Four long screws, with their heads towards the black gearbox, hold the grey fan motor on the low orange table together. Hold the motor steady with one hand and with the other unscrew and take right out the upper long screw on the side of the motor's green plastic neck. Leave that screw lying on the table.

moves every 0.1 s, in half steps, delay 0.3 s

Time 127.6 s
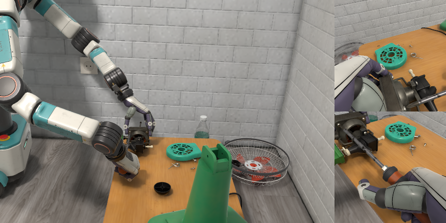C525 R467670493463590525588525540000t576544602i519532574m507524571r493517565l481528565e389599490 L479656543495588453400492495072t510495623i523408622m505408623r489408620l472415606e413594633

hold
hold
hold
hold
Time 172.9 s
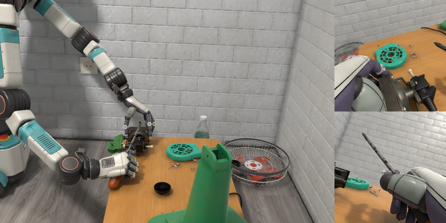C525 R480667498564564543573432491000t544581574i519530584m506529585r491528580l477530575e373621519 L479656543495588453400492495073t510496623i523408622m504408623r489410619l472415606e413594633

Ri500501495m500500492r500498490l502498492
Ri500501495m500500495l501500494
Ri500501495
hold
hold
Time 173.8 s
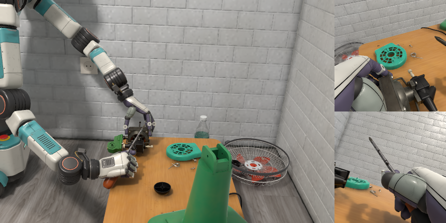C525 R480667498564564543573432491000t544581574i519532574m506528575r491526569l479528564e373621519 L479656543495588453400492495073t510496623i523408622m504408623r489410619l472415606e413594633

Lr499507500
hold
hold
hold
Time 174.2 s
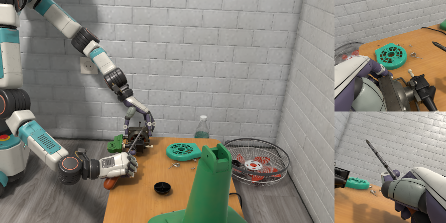C525 R480667498564564543573432491000t544581574i519532574m506528574r491526568l479528564e373621519 L479656543495588453400492495073t510496623i523408622m504408623r488410620l472415606e413594633

hold
L496506502t501463493i498525500m501512499r500506500
L498502500500500500500t500487499i499508501m500504500r500502500
Lt500501500i500499500m500499500r500499500
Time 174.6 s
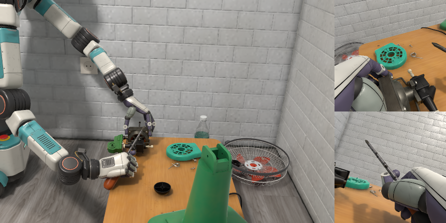C525 R480667498564564543573432491000t544581574i519532574m506528574r491526568l479528564e373621519 L479656543495588453400492495073t510496623i523408622m504408623r488410619l472415606e413594633

L498500500l500499500
Li501500500m500499500r500499500l500498500
Lt499500500i500501500r500499500
L498490506t500502500i500499500m500497500r500497500l500497499
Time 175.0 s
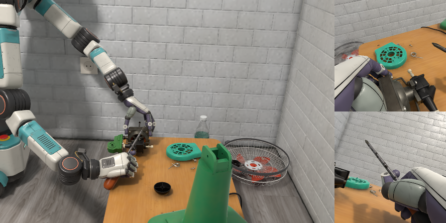C525 R480667498564564543573432491000t544581574i519532574m506528574r491526568l479528564e373621519 L479656543495588453400492495077t511498623i523405622m504407623r489409619l472415606e413594633

L499478510t501507499i499497499m500494500r499493500l500493497
L501470514t503508499i498495498m500491500r499490500l501492497e513488525
L501468516t504505499i498497499m500494500r499494500l500492496
L503468518t503501500i499500500m500498500r500499500
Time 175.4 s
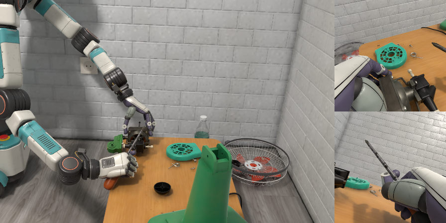C525 R480667498564564543573432491000t544581574i519532574m506528574r491526568l479528564e373621519 L478656544495588453400492495079t510499623i524404621m504405623r489407619l472413605e413594634

L503468516t502499500m500502500r500502500
L499480510
Lm500503500
hold
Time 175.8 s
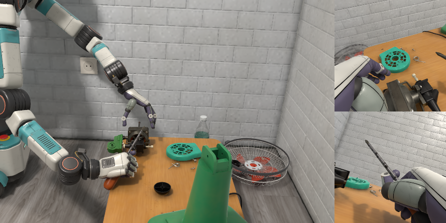C525 R480667498564564543573432491000t544581574i519532574m506528574r491526568l479528564e373621519 L479649547496588453400492495092t514505622i522400620m504398623r488399619l472404601e415592640

hold
L502496498500504496500t500496500i499503501m500503500r500504500l500503501
L502494496502508492500t500493500i499506501m500506500r500508500l500505502
L501490490505512484500t500490500i500509502m500509500r500510500l500507503
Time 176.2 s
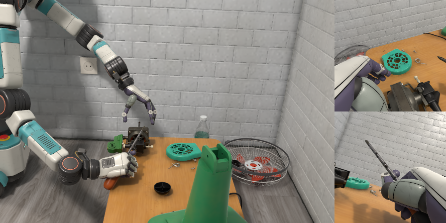C525 R480667498564564543573432491000t544581574i519532574m506528574r491526568l479528564e373621519 L479646548495588453400492495088t515504622i522401621m504401623r488400619l472403601e416591642

L501484484505518478500t500489500i500510502m500510500r500511500l500504502
L503480484505520474500t500489500i500509501m500511500r500511500l501505502
L503480484507522472500t500491500i500509500m500511500r500511500l501506502
L503482482507522472500t500493500i500509500m500511500r500511500l501508502e508490502
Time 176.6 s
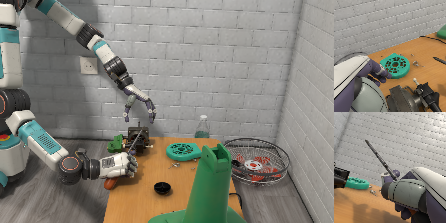C525 R480667498564564543573432491000t544581574i519532574m506528574r491526568l479528564e373621519 L479645547500589455400501503073t515496622i521409622m504408623r488409619l472409603e416591642

L503482482505522472500t500495500i500510500m500511500r500511500l500509502e508488500
L503482484505522472500t500495500i500511500m500511500r500505500l500510502
L503480484507522472500t500494500i500505500m500505500r500505500
L503482482507522474500t500493500i500505500m500504500l500507501
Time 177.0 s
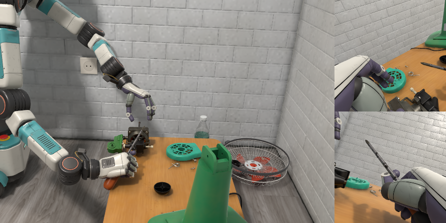C525 R480667498564564543573432491000t544581574i519532574m506528574r491526568l479528564e373621519 L481641543512591459404521520049t515485622i521421623m504422623r488423619l473417606e417589642

L501482482505522474500t500493500
L503484482505522472500t500498499i500506499m500503499l500503500e492514496
L505488480505522472500t501485495i500511498m500506498
L507492474505522472500t500498500i500499500m500499500
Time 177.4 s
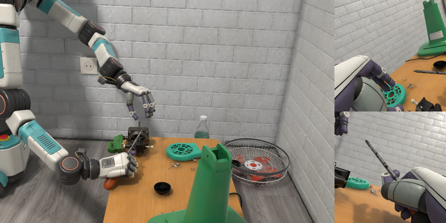C525 R480667498564564543573432491000t544581574i519532574m506528574r491526568l479528564e374621519 L482637539523589461416538537034t515478622i521429623m504430623r488430619l472426608e418588642

L508496470507520472500t500494499i500501500m500501500
L508498468507520472500t499505502i500494501m500497501
L508500468505522472500
L506502466505520476500
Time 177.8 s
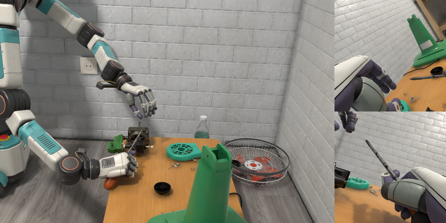C525 R480667498564564543573432491000t544581574i519532574m506528574r491526568l479528564e373621519 L484634534536585461433553553021t515470620i521435622m504433622r488430619l472428608e417589640

L502506468505518478500t500502501
L496508470503512484500
L489514473502506492500
L491510479
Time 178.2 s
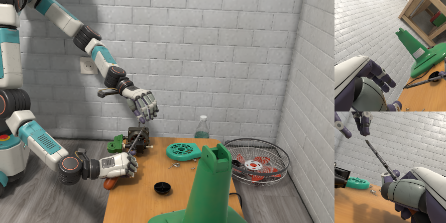C525 R480667498564564543573432491000t544581574i519532574m506528574r491526568l479528564e373621519 L486635527545579458453561564027t515473621i521431623m504431623r488430619l472428608e415591633

L493506488
hold
hold
L500498500
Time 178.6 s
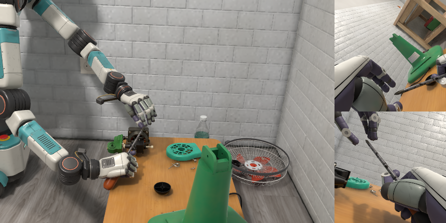C525 R480667498564564543573432491000t544581574i519532574m506528574r491526568l479528564e373621519 L484638521548577458460562568028t515474622i521431623m504431623r488430619l472428608e411595625

hold
L498500498t500498500i500501500m500501500r500501500l500504500
L496506492t500495500i500505500m500505500r500505500l500505500
L495510486t500498500i500504500m500502500
L493512486t501488497i500506499m500503499
L491512483t500499500i500501500m500501500
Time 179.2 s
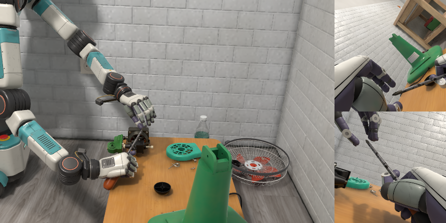C525 R480667498564564543573432491000t544581574i519532574m506528574r491526568l479528564e373621519 L484638521548577458460562567028t515474622i521431623m504431623r488430619l472429608e410595625

L491514483t501494498i500504499m500502500
L491512483t502487495i500509498m500504499
Lt500502500i500499500m500499500
L498500498t499506502m500499501
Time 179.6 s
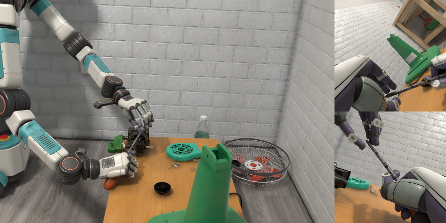C525 R480667498564564543573432491000t544581574i519532574m506528574r491526568l479528564e373621519 L482640518548577458460562567015t515466621i521437623m504435622r488435619l472433608e407597620

L500500500t499510503i500494501
Lt499504502i500498501
hold
Lt500498500m500502500r499501500l500501500
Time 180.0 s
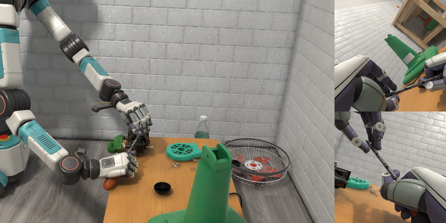C525 R480667498564564543573432491000t544581574i519532574m506528574r491526568l479528564e373621519 L481642516548577458460562567015t515467621i521437623m504435623r488435619l472433608e404598616

Lt500495500i500504500m500506500r499505500l500504500
Lt500494500i500506499r500505500l500504500
Lm500506500r500505500l500504500
Lt500496500i500505499m500506500r500505500l500503500
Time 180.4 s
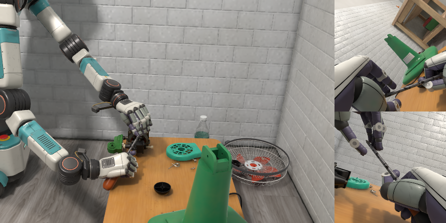C525 R480667498564564543573432491000t544581574i519532574m506528574r491526568l479528564e373621519 L481642515548577458460562567018t515469622i521436623m504436623r488435619l472433608e404598616

Lt500496500i500505499m500506500r500505500l500503500
Lt500495500i500505499m500505500r500505500l500503500
Lt500499500i500501500m500502500r500505500l500503500
Lt501489495i499505498m500503498r500506500l500506499
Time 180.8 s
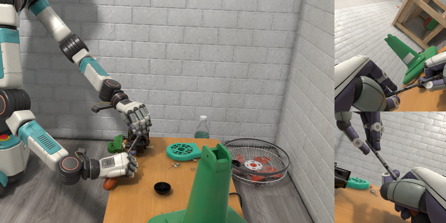C525 R480667498564564543573432491000t544581574i519532574m506528574r491526568l479528564e373621519 L481642516548577458460562567005t515463622i521442622m504443623r487441619l472438608e404598616

Lt503478489i499511496m501505496l500507499
Lt504472484i499516494m501508495
Lt504475486i499517494
Lt503483492i499513496m500504499
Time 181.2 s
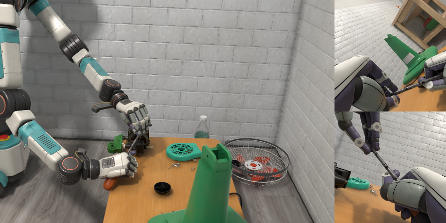C525 R480667498564564543573432491000t544581574i519532574m506528574r491526568l479528564e373621519 L481642516548577458460562567000t515461622i521443622m504448623r487448620l472443607e404598616

Lt502485493m500503499
hold
hold
hold
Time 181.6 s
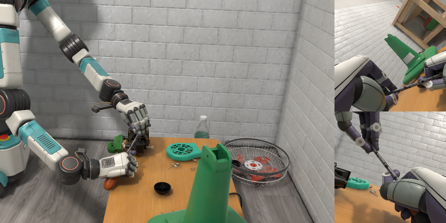C525 R480667498564564542573432491000t544581574i519532574m506528574r491526568l479528564e373621519 L481642516548577458460562567000t515458621i520444621m504450622r487451619l472448607e404598616

hold
R500498502502498502500 L500496502
R498498502502498506500 L502494504
R498498504502498508500 L504494506
R498500504503498510500 L504492506
R498498504503496512500 L506492508
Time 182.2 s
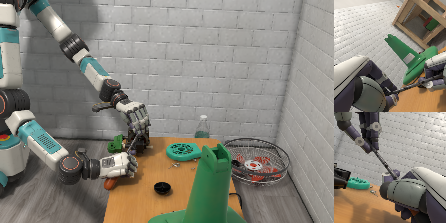C525 R480667498563564543574433491000t544581574i519532574m506528574r491526568l479528564e373621519 L481642516548577458460562567000t515458621i520444621m504450622r487451619l472448607e404598617

R498498506503496512500 L506490508
R496498504503496512500r501501500 L506490508t503482491i500513496m500502499
R494498504505496514500i500500499r501501499 L506490508t503479490i500514495m500503499e515490515
R496498504505496514500l501501501 L507488510t504477487i499516494m500504498e515490517
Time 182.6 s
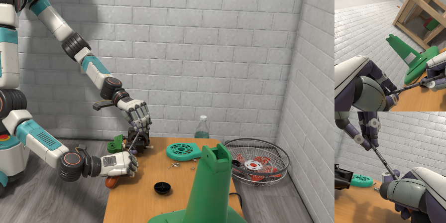C525 R480667499557568546579440491000t544581574i519532574m506528574r491526569l479528564e371620516 L482641517548577458460562567000t515458621i520444621m504450622r487451619l472448607e406597619

R498498504503496514500r500500498l502501501 L507490512t503476487e513492515
R496498504503496514500r499500497 L507490510t503475487i498518493m501505498r500501500l500501500e511492515
R496496504505496514500r499499496 L507488510i499519492r500502500l500502500e511492513
R494498504505496514500 L505488510e511492513
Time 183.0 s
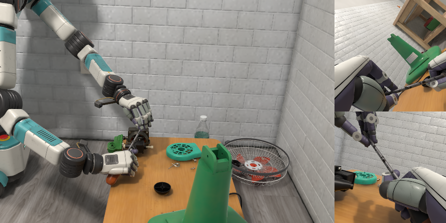C525 R478668501547573550586450492000t544581574i519532573m506528574r492527569l481529565e369618511 L484639519548577458460562567000t516457621i521444621m504450622r487451619l472448607e409595622

R494498502503496514500 L505488510e511492513
R494498502505496514500i500500501r500499500l499499499 L507488510e511492513
R496498502505496514500r499499500l498498499 L509490513e511492513
R494500500503496512500r499499499l497498498 L507490512e511492513
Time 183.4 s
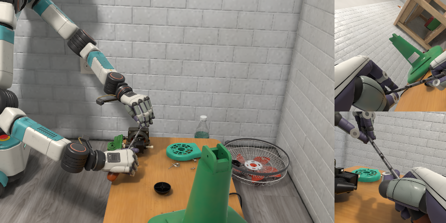C525 R478667502538576553591459493000t544581574i519532573m506528574r492527569l481529565e368616507 L485637521548577457460562567000t517457621i523444622m505450622r487452619l472450606e411594624

R494500500503498510500r499499497l497498497 L507490510e509492513
Rr499499495l499498496 Lt501476487i496520491m500505497e508494508
Rr500499494l501499496
hold
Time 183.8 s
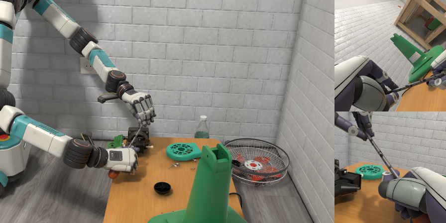C525 R477667503529578555595468495000t544580574i519532574m506528574r491526570l479528565e368613502 L486636522548577458460562567000t517456621i524444621m505451622r487453619l472450606e413593626

hold
R496498498498496506500r501501502l502502502 L504496508498498504500
R496496498495494510500r501502504l503503504 L505496514493494510500
R496492500493494514500r501503504l504503505 L505498518491492512500
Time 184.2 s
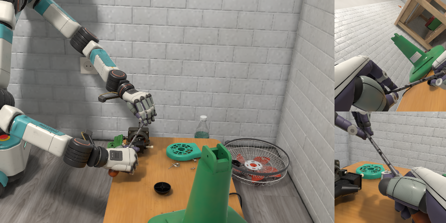C525 R476666503528578556595469495000t545580574i519532574m506528574r491525567l479527562e368612501 L486635523548577457460562567000t516456621i522444621m504451621r487453619l472450606e413592627

R496490502493492516500t498501499l503502503 L505502518491490514500
R496486502491490516500r500500499l503500500 L505502518491490516500
R496486502491490518500r499499497l502498497 L505500518491490518500
R500484504491488518500r499498497l500498497 L505502520489490517500
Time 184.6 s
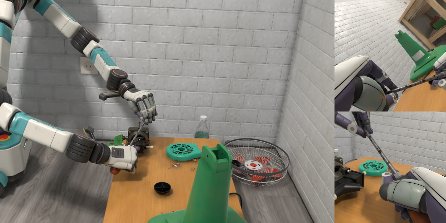C525 R476666504519582553597477501000t544580574i519532574m506528574r492528572l481530567e369610497 L487636525544578456452562562000t516456620i522444621m504451621r487453619l472450606e413592629

R500482504491488518500l499499498 L505502520489490517500t503477488i498521491m500504499
R502480504489490519500r499499498 L505502520489488519500
R502480504489488519500l499500499 L505502522489488519500
R502482504489488519500l498499498 L505504522489488517500
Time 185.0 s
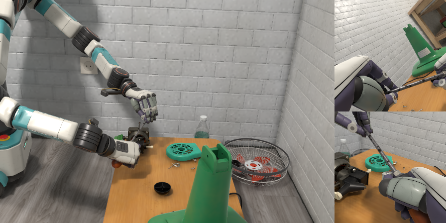C525 R475663504504588548599490510000t543581574i519532574m506528574r492527570l482529565e371604490 L488636529537580453439559553000t515455620i522445621m504451621r487453619l472450606e414593632

R502482506489490519500l497499497 L505502520489488517500
R504482506491490518500l498498497 L507500520491490518500
R506484504491490518500l500498496 L505500520491490518500
R506484504491490518500l503498496 L503502518491490516500e505494514
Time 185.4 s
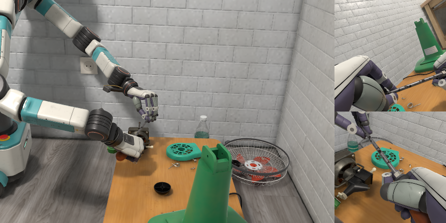C525 R474659505485591539598508520000t543580574i519532574m506528574r491526569l479529565e379596483 L489637534529580448425553540000t515456621i520445621m503451622r487453619l472450606e414594636

R504484504491490516500l505499496 L505502518491490514500
R504486504491492514500 L505500516493492514500
R506488504493494512500 L501500514493494512500
R504492502498496508500l500502500 L502498508496496506500
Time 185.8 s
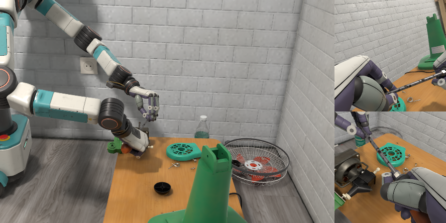C525 R475655507471591530594521527000t543581574i519532574m506528574r491526568l480527564e387591482 L490638538523580445417546531000t515456621i520445621m503451622r487453619l472450606e415593639

Rl499503500
R498500498l499503500
Lt502477488i500521491m501504498
Rt508497506i500499504m500500505r500500508l500501507
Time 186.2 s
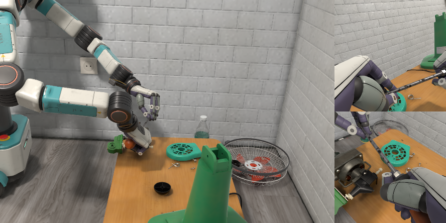C525 R476654507464590526592528529000t543581574i519532574m506528574r492526569l480528565e391590482 L490638539520579443413542527000t515456621i520445621m503451622r487453619l472450606e415593640

Rt527485516r500501509l501500506
Rt534473517r500501509
Rt529468514r500500504l500498503
Rt517470508r500499500l499497502 L498498500
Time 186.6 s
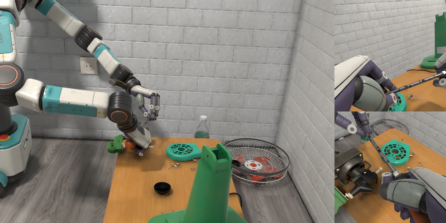C525 R475654507464590526592528529000t547579577i519531576m506528577r492526573l480531569e391590482 L490638540521579443413542527000t515456621i520445621m504451622r487453619l472450606e415593640

Ri500499499r500499498l500497502
Ri499499499l500498502
Ri499499498r500500498l500499503
Rr500500497l499501503
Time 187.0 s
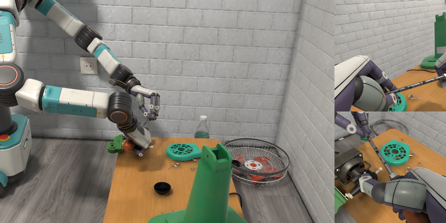C525 R475654507465590527592528529000t582542595i519531578m506528579r492526578l479528574e391590482 L490638540521579443413542527000t514456621i521445621m504451622r487453619l472450606e415593640

Rl501502501
Ri501500500r500499497l502502499
Rr500499499l502501498
Rr500499500
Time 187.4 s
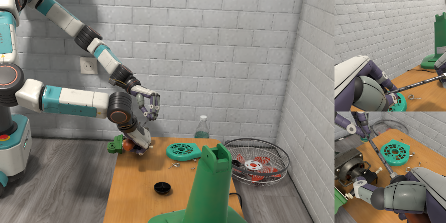C525 R475654507465590527592528529000t583539596i518530577m506528579r492526576l478528577e391590482 L490638540521579443413542527000t514456621i521445621m504451622r487453619l472450606e415593640

Ri500501501r500499502
Rr500500502
hold
R500496500r500501500
Rr500500499
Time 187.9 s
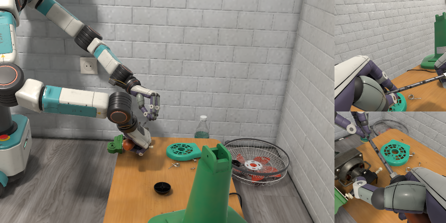C525 R475654507465590527592528529000t583539596i519530577m506528579r492525576l480529575e391590482 L490638540521579443413542527000t514456621i521445621m504451622r487453619l472450606e415593640

Ri499499499r500500499
hold
hold
R498496498498502504500i500499499
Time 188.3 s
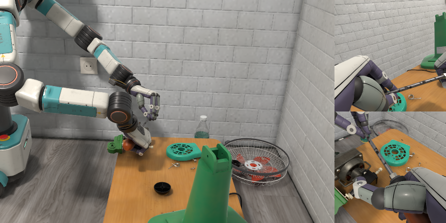C525 R475654507465590527592528529000t583539596i519531578m506528579r492526577l480529575e391590482 L490638540521579443413542527000t514456621i521445621m504451622r487453619l472450606e415593640

R496494496498504508500
R494492492497504510500i501500499
R493492490497506514500i501501499
R492492492499508516500
R492490492499508516500i501501499
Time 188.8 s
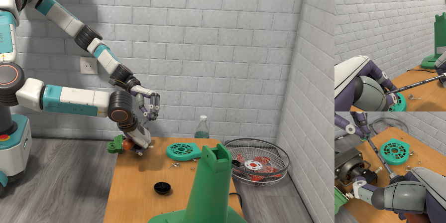C525 R475653506461588526591532527000t583539596i519530577m506528579r492526577l480529575e392589482 L490638540521579443413542527000t515456621i521445621m504451622r487453619l472450606e415593640

R493488490497508518500i500501500
R491488489497508518500i499500500
R490490491499508518500i498499500
R493488490497508518500i498498499
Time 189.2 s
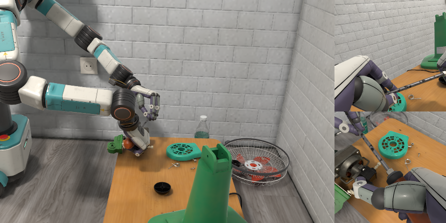C525 R473652505454584528588541522000t583539596i520531577m506528579r492526577l480529575e394588482 L490638540521579443413542527000t515456621i521445621m504451622r487453619l472450606e415593640

R493488490497508518500i498497499
R492490492497506516500i499497498
R492490492497506516500i501498498 Lm500503499
R494490492499506514500i502499497 Lt502478488m501506496
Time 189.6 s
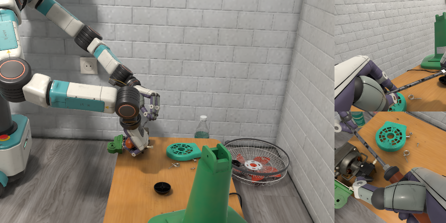C525 R471650502444578529583554516000t583539596i518531578m506528579r492526577l480529575e397586482 L490638540521579443413542527000t515456621i521445621m504452622r487453619l472450606e415593640

Ri503501498
Ri503503498
R498498500i501504499
Ri499504500
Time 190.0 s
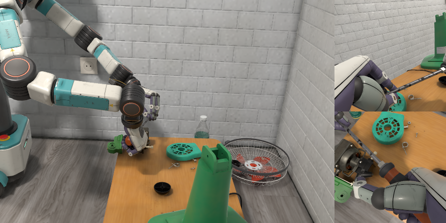C525 R469647501437571531576564511000t583539596i519529577m506528579r492526577l480529575e400585483 L490638540521579443413542527000t515456621i521445621m504452622r487453619l472450606e415593640

Rt497482506i498503496m500500494r500500492l502499493
Rt485494513i496502494
Rt484497512i496500491l501500493
Rt483503510i496498490l501501495
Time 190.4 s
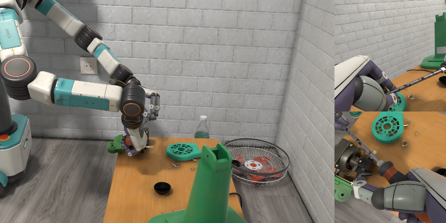C525 R469647500436570531576564511000t583539596i521533577m506528579r492526577l480529575e400585483 L490638540521579443413542527000t515456621i521445621m505452621r487453619l472450606e415593640

Rt483500508i499496491r499501496
Rt483499508i503495493r499501495
Rt482499506i504494493r499502495
Rt482500505i505495495
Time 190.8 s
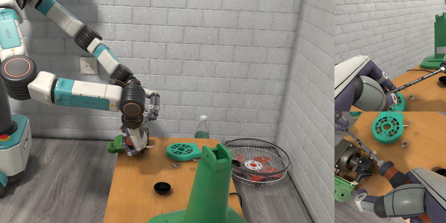C525 R469647501436570531576564511000t566531610i517534573m505528573r492526570l481528566e400585483 L490638540521579443413542527000t515456621i520445621m505452621r487453619l472450606e415593640

Rt481500503i504498496
Rt482501503i502501498r500501496
Rt483502501i498504499
hold
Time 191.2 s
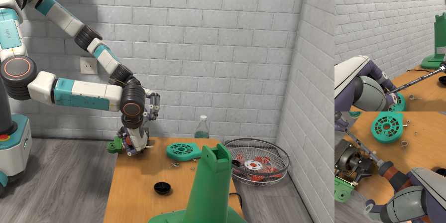C525 R469647500436570531576564510000t544530618i520529572m506528573r491526568l481529565e400585483 L490638540521579443413542527000t515456621i520445621m505452621r487453619l472450606e415593640

hold
Rt493492501i497501501r500499500
Rt495510499i497500501r501498500
Rt499526492r501497500 Lt501478489
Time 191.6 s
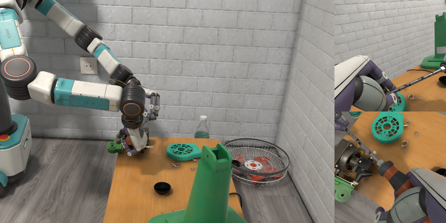C525 R469647501436570531576564510000t522532621i520531573m506528573r491527568l481529565e400585483 L490638540521579443413542527000t515456621i520445621m505452621r487453619l472450606e415593640

Rt504538485i499499498r501498498l501500499
Rt505537478i501499497r500499496l502499498
Rt506534478i501498498r499501495l502499497
Rt510531478r499502495l502499497
